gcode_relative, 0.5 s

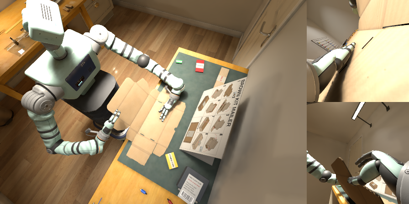R 363 -102 1019, -16 96 -22, 55 27 79, 42, tips 12 10 104, 18 65 106, 3 66 105. L 576 95 808, 1 -33 -95, -1 95 -33, 29, tips 47 -88 61, 23 -125 76, 4 -134 79. Base. Camera 715 -225 1734, -25 34 -91, 89 46 -7

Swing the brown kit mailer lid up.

T1 G91 G1 X123.5 Y-4.1 Z38.9 A5.7 B26.4 C-6.5 S37.2
T1 M100 (thumb) 0.0 1.0 0.0
T2 G91 G1 X0.3 Y-0.1 Z-0.2 A0.0 B0.0 C0.0 S13.3
T2 M100 (index) 0.3 3.8 4.2
T2 M100 (middle) -0.5 2.2 2.4
